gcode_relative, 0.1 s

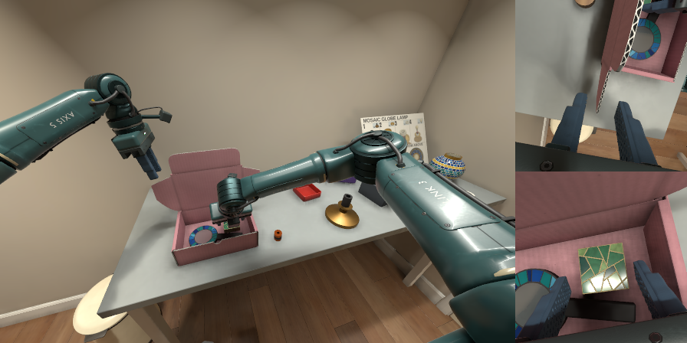R 527 -35 52, 48 2 -88, 5 -100 0, 66. L 586 157 231, 1 -14 -99, -100 -2 0, 30. Base. Head -14 31. Camera 117 -22 479, 83 -21 -52, -25 -97 0

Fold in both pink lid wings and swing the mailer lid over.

T1 G91 G1 X-7.8 Y0.1 Z11.0 A-0.8 B0.6 C3.9 S66.3
